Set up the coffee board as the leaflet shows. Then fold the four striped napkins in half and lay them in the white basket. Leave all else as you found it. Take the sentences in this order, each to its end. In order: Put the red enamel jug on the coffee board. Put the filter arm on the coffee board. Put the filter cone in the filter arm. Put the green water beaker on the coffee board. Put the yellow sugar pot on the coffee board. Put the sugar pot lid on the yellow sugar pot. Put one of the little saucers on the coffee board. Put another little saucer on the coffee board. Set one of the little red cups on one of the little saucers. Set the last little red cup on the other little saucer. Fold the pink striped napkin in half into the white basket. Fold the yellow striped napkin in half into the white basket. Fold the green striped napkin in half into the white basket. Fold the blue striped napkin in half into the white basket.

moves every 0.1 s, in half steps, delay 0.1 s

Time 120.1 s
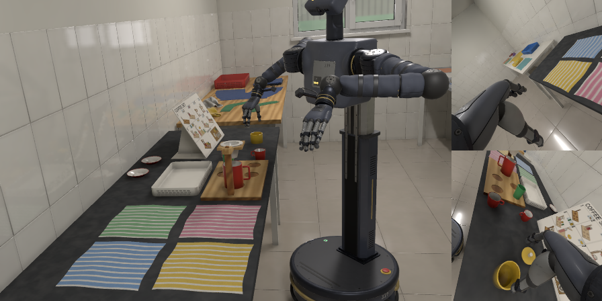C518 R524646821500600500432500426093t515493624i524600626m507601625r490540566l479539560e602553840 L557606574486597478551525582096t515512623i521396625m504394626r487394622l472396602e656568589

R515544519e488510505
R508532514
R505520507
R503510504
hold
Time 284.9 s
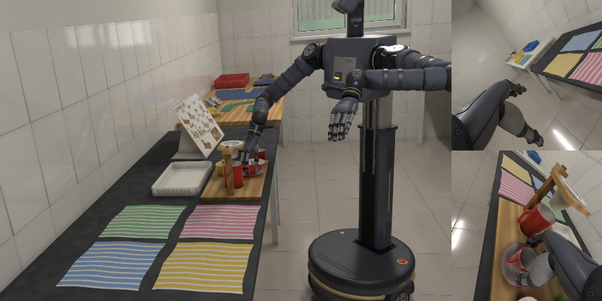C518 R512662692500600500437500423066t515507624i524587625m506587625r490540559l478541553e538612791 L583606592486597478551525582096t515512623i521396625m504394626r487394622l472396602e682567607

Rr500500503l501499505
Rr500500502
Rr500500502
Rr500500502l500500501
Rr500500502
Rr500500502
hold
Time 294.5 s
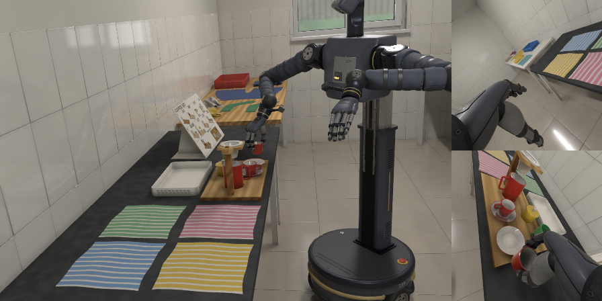C518 R523654739500600499418500442045t515517624i524576625m506578625r490543556l478542551e547592833 L583606592486597478551525582096t515512623i521396625m504394626r487394622l472396602e682567607

R497500488502536502500e498546464
R495500486502536500500e498546460
R495498486500536500500e498542458
R497500486500536500500
R495500486500536500500
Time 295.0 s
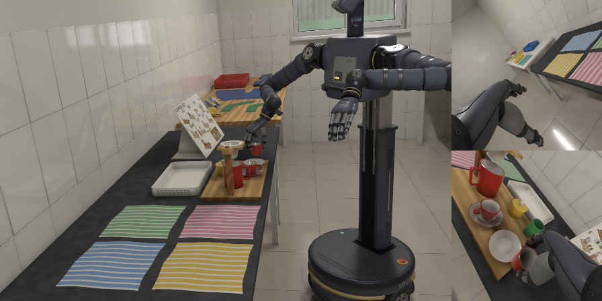C518 R522654735500600500404500472045t515517624i524576625m506578625r490543556l478542551e546604824 L583606592486597478551526582096t515512623i521396625m504394626r487394622l472396602e682567607

R495500486500536500500
R495498486502536500500
R497500486502536500500
R495500486500536500500
R495500488500536500500
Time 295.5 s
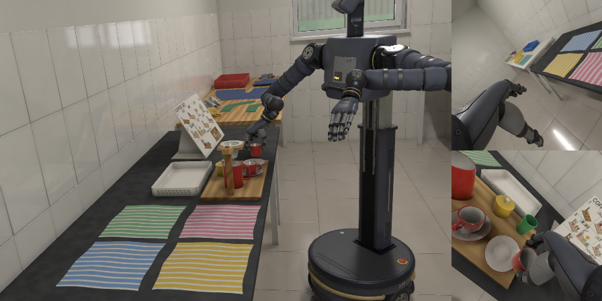C518 R521654731500600500400500506045t515517624i524576625m506578625r490543556l478542551e547614811 L583606592486597478551525582096t515512623i521396625m504394626r487394622l472396602e682567607

R497498488500536500500
R497500486500536500500
R499500480500532500500e468484455
R497500486500528500500e422428468
R494498496502528500500e419412474
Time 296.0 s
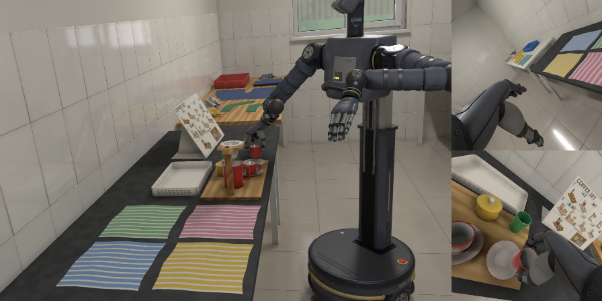C518 R520654727500600499407501537045t515517624i524576625m506578625r490543556l478542551e546618798 L583606592486597478551526582096t515512623i521396625m504394626r487394622l472396602e682567607

R494500498502530500500e434422467
R496500492500534500500e448432458
R496500490500536500500e460442454
R497498488500536498500e470452455
R497498488500536498500e478462457
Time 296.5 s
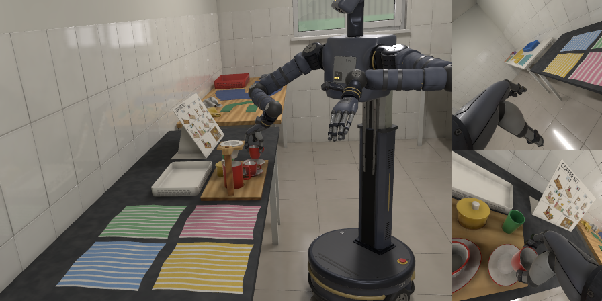C518 R519654725499600500422499563045t515517624i524576625m506578625r490543556l478542551e529599788 L583606592486597478551526582096t515512623i521396625m504394626r487394622l472396602e682567607

R496498490500536500500e484470461
R496500490500534500500e490478464
R498500490500532500500e495484468
R498504490500528500500e495486472
R498510494500522500500e497492480
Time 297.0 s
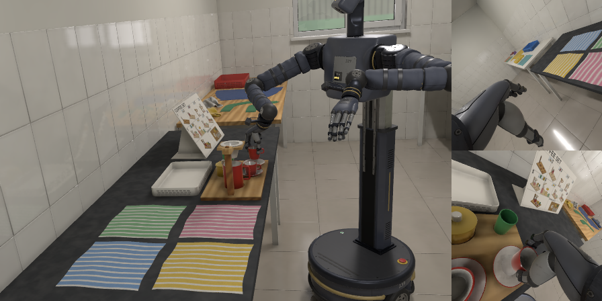C518 R518654722499600500446500584045t515517624i524576625m506578625r490543556l478542551e525591778 L583606592486597478551526582096t515512623i521396625m504394626r487394622l472396602e682567607

R500514496500516498500
R500516500500510498500
R500512502500506500500
hold
hold
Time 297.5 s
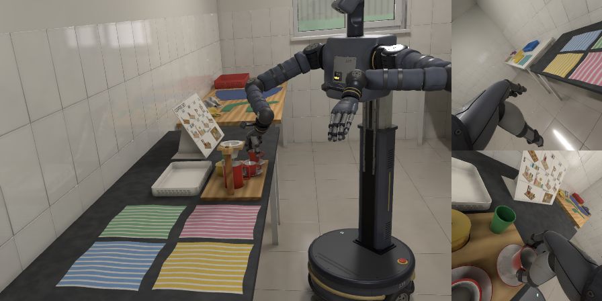C518 R518658722500600500458500591045t515517624i524576625m506578625r490543556l478542551e526592775 L583606592486597478551525582096t515512623i521396625m504394626r487394622l472396602e682567607

R500500500
R500502498
R498506498
R498510498
R498512498
R498512498
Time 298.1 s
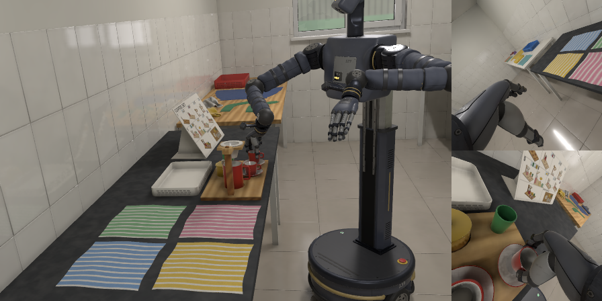C518 R517659721500600500458500591045t515517624i524576625m506578625r490543556l478542551e526592774 L583606592486597478551525582096t515512623i521396625m504394626r487394622l472396602e682567607

R498510500
R500510502
R500508500
R500504500
R500502500
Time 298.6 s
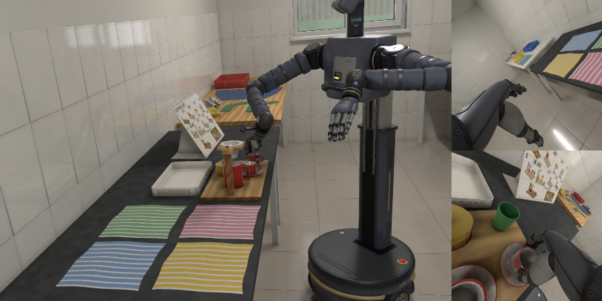C518 R517662721500600500458500591045t515517624i524576625m506578625r490543556l478542551e527594774 L583606592486597478551525582096t515512623i521396625m504394626r487394622l472396602e682567607

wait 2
Rt501507499i500497500m500497499
Rt501500500i500500501m500499500
Rt500498500i500502500m500502500
Rt500497500i500503499m500503500
Rt500497500i500504499m500504500
Rt500492500i500507500m500507500r500499502l500499501
Rt500489500i500510500m500509500r500498505l500500503
Rr500499504l500499504
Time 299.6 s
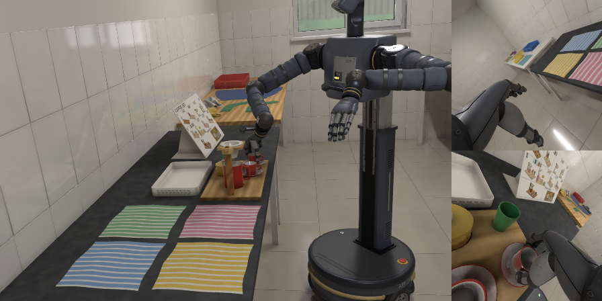C518 R517662721500600500458500591056t515512624i524582625m506584625r490543556l478542551e527594774 L583606592486597478551525582096t515512623i521396625m504394626r487394622l472396602e682567607

Ri500505500r500498506
Rl501497504
Rr500499504l501498503
Rl501499503
Rr500500502
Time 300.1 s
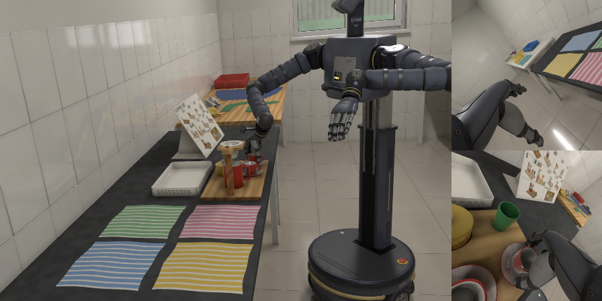C518 R517662721500600500458500591073t515503624i524591625m506590625r490540565l479539558e527594774 L583606592486597478551525582096t515512623i521396625m504394626r487394622l472396602e682567607

hold
Rm501500500l500500501
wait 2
R500494500t500499500i500501500m500501500
R500486500t500498500i500502500m500502500
R500474500500496500500
R500468502500492500500
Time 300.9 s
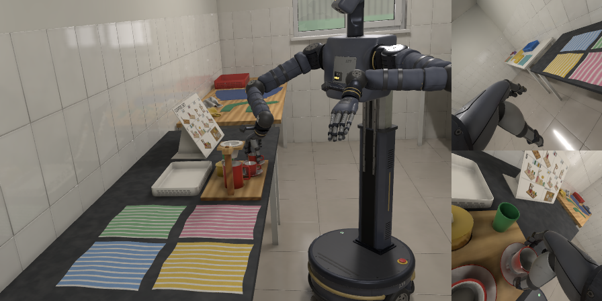C518 R517661721500600500458500591074t515502624i524591625m507591625r490540566l479539560e526593774 L583606592486597478551525582096t515512623i521396625m504394626r487394622l472396602e682567607

R500464502500486500500
R500466500500478500500
R502468500500474500500e486464509
R502468500500472502500t500501500i500499500m500499500e484454505
R504474498502470502500e486458507
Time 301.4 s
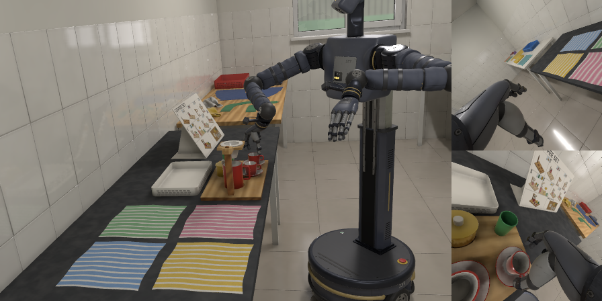C518 R517652721500600500445500583076t515501624i524592625m507592625r490540566l479539560e524587777 L583606592486597478551525582096t515512623i521396625m504394626r487394622l472396602e682567607

R506480500502470504500t500502500i500498500
R506484500500470504500m500499500
R508486500500470504500t500502500
R508486498502470504500i500499500m500499500
R508486498502470504500i500499500
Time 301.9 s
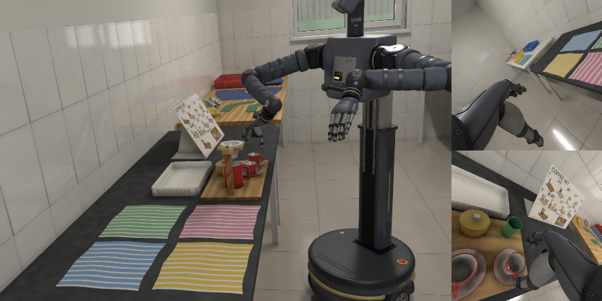C518 R518647721496600500424497565073t515503624i524590625m507591625r490540566l479539560e522580779 L583606592486597478551525582096t515512623i521396625m504394626r487394622l472396602e682567607

R508486498500470504500t500501500i500499500m500498500
R508486500500470506500t500501500i500499500m499500500
R506486500500470506500t500506500i500496500m500498500r500500499l500500499
R506486500500470504500t500501500i500499500m500499500r500501500l501500500
R508486500502470504500t500505500i500497500m500497500r500500499e497478512
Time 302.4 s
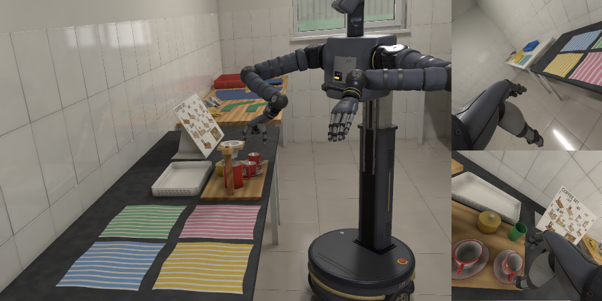C518 R520643720492600499409493541068t515506624i524588625m506589625r490540566l479539559e521577783 L583606592486597478551525582096t515512623i521396625m504394626r487394622l472396602e682567607

R508486500502470504500t500501500i500499500m500499500r500500501l500500501
R508486500500470504500t500499500m500498500
R508486500500470504500t500499500i500499500m500498500
R508486500500470506500
R508486500500470506500t500501500m500499500
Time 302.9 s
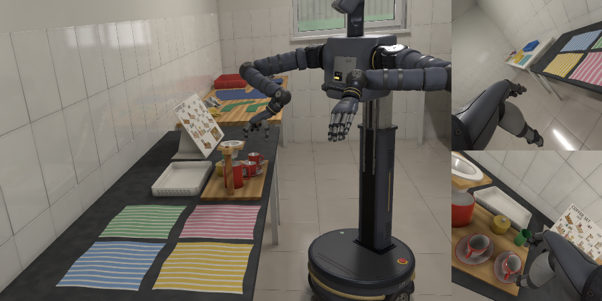C518 R522639720488599498402489514064t515508624i524586625m506586625r490540567l479539560e520572787 L583606592486597479551525582096t515512623i521396625m504394626r487394622l472396602e682567607

R508486500502470504500i500499500m500499500
R506486498502472504500t500501500i500499500e499478522
R506486500500472504500t500506500i500496500m500497500r500500498l500500499e501478526
R508486500500470504500t500502500i500498500m500498500r500500499e503484530
R508486500500470504500t500504500i500497500m500498500e504484534
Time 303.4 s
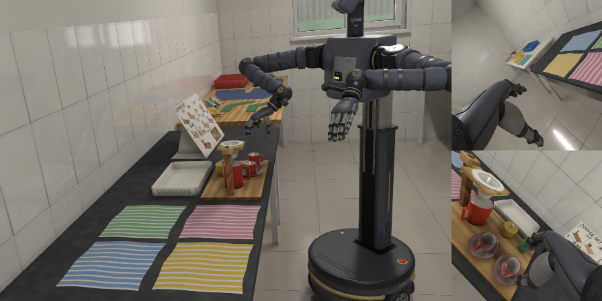C518 R524635719484599495403484485058t515511624i524583625m506584625r490540566l478539559e521567795 L583606592486597478551525582096t515512623i521396625m504394626r487394622l472396602e682567607

R506486500500470504500t500499500i500500501r500500501l501500500e505482532
R506486500500472504500
R506488500500476504500t500499500
R506490500500478504500i500499499
R504492500500482504500
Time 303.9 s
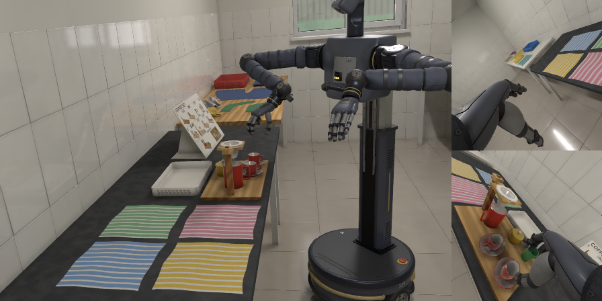C518 R525632719482598491409480462057t515511624i524583626m506583625r490540566l479539559e522564801 L583606592486597478551525582096t515512623i521396625m504394626r487394622l472396602e682567607

R502494500500488502500
R502498500500492500500
hold
R500500500
hold
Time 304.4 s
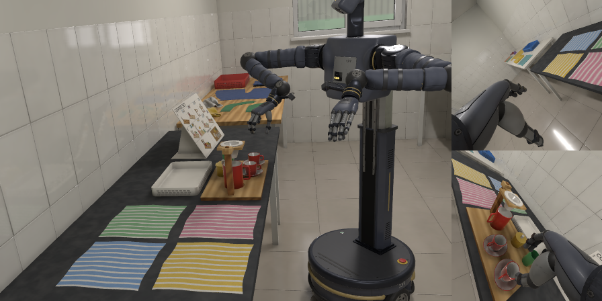C518 R526631719482598490414479453056t515511624i524582625m506583625r490540566l479539559e523563805 L583606592486597478551525582096t515512623i521396625m504394626r487394622l472396602e682567607

hold
R500494500 L500496500
R500482500e500480496 L500484500e500482500
R500468500e498462496 L500466500e500464500
R500454500e500456498 L500452500e500456500
R502446502e500454502 L502446502e500456500
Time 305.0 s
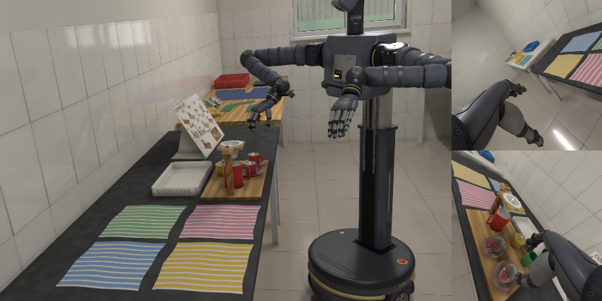C518 R526627719482598490414479453056t515511624i524582625m506583625r490540566l479539559e523558805 L583602592486597478551526582096t515512623i521396625m504394626r487394622l472396602e682564607

R500452502e500456502 L500452502e500458500
R500458500e500458500 L500458500e500458500
R500458500e500458498 L500458498e500456500
R500460500e500460498 L500460500e500460500
R500472500e500468496 L500472500e500464500
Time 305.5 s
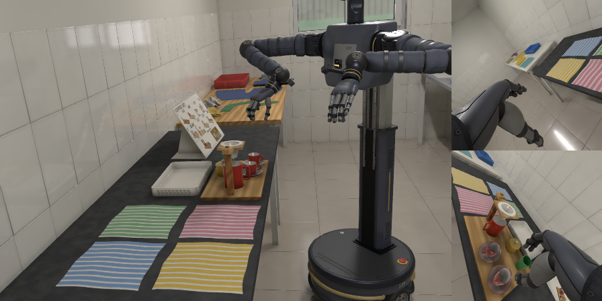C518 R526614719482598490414479453056t515511624i524582625m506583625r490540566l479539559e523547805 L583589592486597478551525582096t515512623i521396625m504394626r487394622l472396602e682552607

Re500482496 Le500478500
L500498500
hold
hold
hold
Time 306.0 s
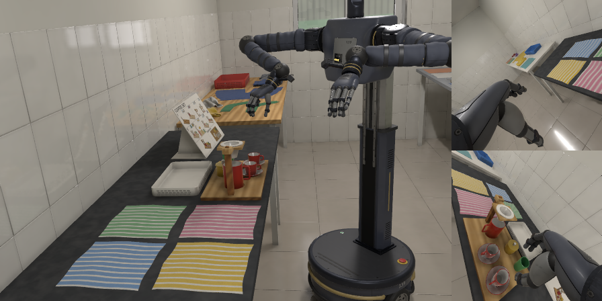C518 R526611719482598490414479453056t515511624i524582625m506583625r490540566l479539559e523542805 L583586592486597478551525582096t515512623i521396625m504394626r487394622l472396602e682547607

hold
B506500502
B514500506
B524500510
B534500514
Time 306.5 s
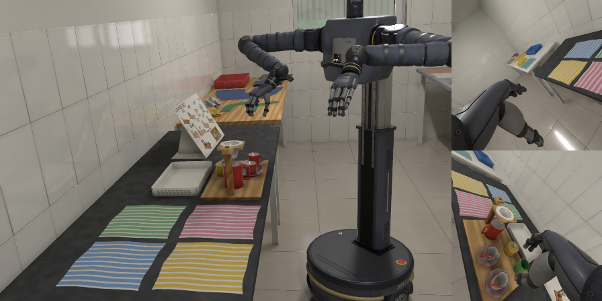C518 R524610716482598489415479452056t515511624i524582625m506583625r490540566l479539559e520542803 L582585590486597478550526582096t515512623i521396625m504394626r487394622l472396602e681547605

B543501518
B550501522
L500502496 B556501523
B562501524
B566502527
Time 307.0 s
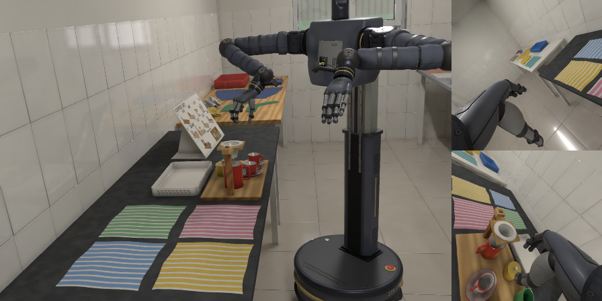C518 R503610689483598488419479445056t515511624i524582625m506583625r490540566l479539559e491542774 L571586568488597477544526586096t515512623i521396625m504394626r487394622l472396602e669547591

B569502529
B570502528
B571502528
B569502528
R502498500 B567502526
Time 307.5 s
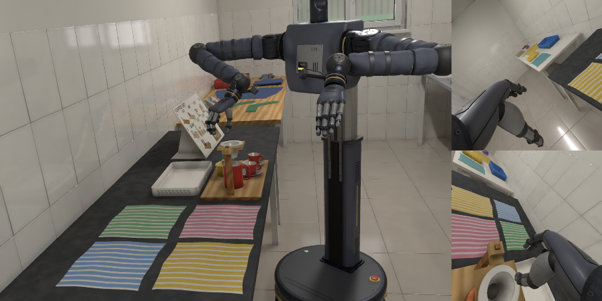C518 R479611651484598486425479437056t515511624i524582625m506583625r490540566l479539559e459542735 L561586538491597476534525591096t515512623i521396625m504394626r487394622l472396602e655547572

B562502524
B557501522
B551501520
B544501517
L501496504 B535501515
